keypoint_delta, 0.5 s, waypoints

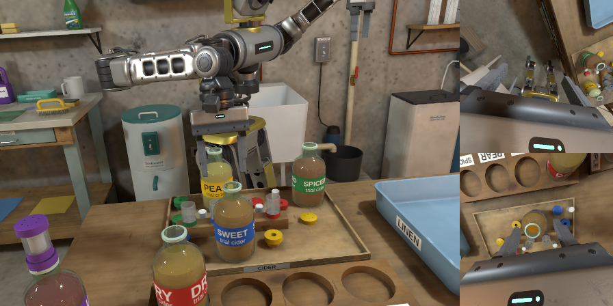R -29 300 646, 4 97 -22, -99 0 -16, 67. L 403 102 1157, 0 100 0, -57 0 -82, 110. Base. Camera 529, -2 38 92, 100 5 0

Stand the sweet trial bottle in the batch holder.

R513520522499501503498501505 L500500500500500500500500500 B500500500
